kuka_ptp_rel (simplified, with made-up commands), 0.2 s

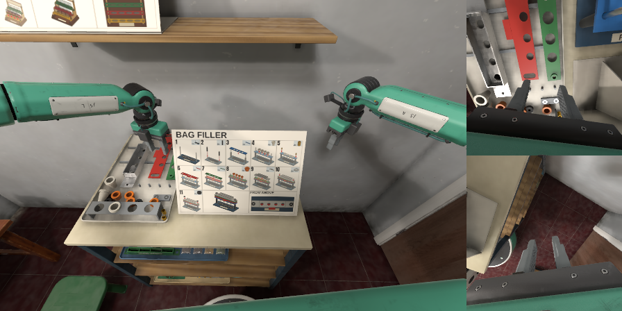R joints 89 61 -93 92 -91 86 -1, 616 -418 158, 1 0 -100, 53 -85 0, 27. L joints 106 35 -121 88 -76 70 25, 656 228 143, 0 0 -100, -37 -93 0, 48. Torso joints 657. Base. Camera 137 -7 628, 69 -6 -72, -8 -100 0

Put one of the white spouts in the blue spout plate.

R: PTP_REL {A1 0.04, A2 -0.02, A3 0.01, A4 0.00, A5 0.02, A6 0.06, A7 0.01}
L: PTP_REL {A1 1.35, A2 5.89, A3 -2.49, A4 6.95, A5 -3.02, A6 -1.98, A7 -1.48}
